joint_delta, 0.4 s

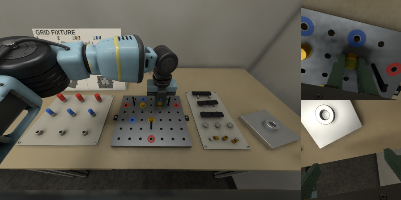R joints 69 116 -31 117 112 -89 12, 321 -522 136, -1 1 -100, 0 -100 -1, 110. L joints 132 4 -101 79 103 -82 74, 515 -44 28, -1 -1 -100, 0 -100 1, 21. Torso joints 343. Base. Head 0 48. Camera 214 0 385, 67 0 -74, 0 -100 0

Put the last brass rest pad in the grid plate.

L498499499498498501499515 B500500500 E499500
